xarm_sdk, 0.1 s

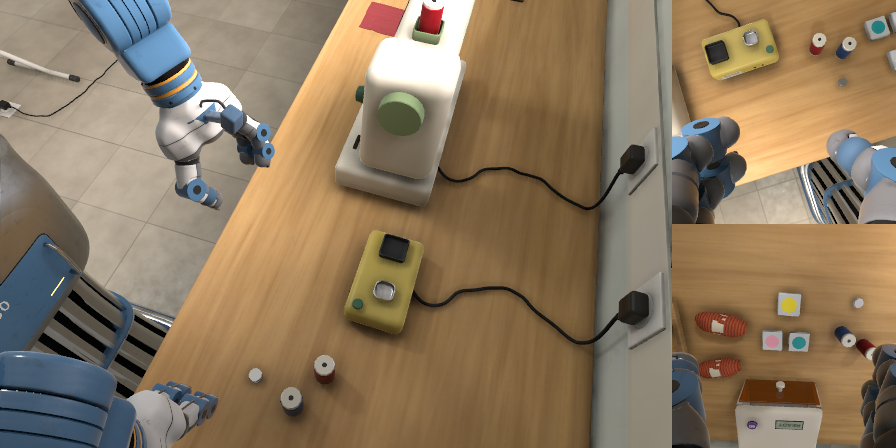R 546 -141 268, 0 0 -100, 0 100 0, 115, tips 0 -72 116, 15 70 117, -15 70 117. L 472 189 292, 42 -10 -90, -26 -97 -1, 58, tips 0 41 116, 15 -39 117, -15 -39 117. Camera 713 -133 766, -16 52 -84, 95 32 1
right.set_servo_cartesian([545.8, -141.5, 268.3, -180.0, -0.1, 180.0])
right.set_gripper_position(850)
right.move_thumb(0.0, -71.6, 115.8)
right.move_index(15.3, 70.4, 117.4)
right.move_middle(-15.3, 70.4, 117.4)
left.set_servo_cartesian([472.4, 188.7, 292.2, -179.3, -25.4, -15.4])
left.set_gripper_position(432)
left.move_thumb(0.0, 41.4, 116.1)
left.move_index(15.2, -39.4, 117.5)
left.move_middle(-15.2, -39.4, 117.5)

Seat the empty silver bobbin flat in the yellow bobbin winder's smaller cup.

right.set_servo_cartesian([545.9, -141.3, 268.3, -180.0, 0.0, 180.0])
left.set_servo_cartesian([471.7, 159.1, 275.8, -177.4, -30.2, -18.7])
left.set_gripper_position(363)
left.move_thumb(0.0, 33.4, 114.1)
left.move_index(15.2, -32.4, 116.5)
left.move_middle(-15.2, -32.4, 116.5)
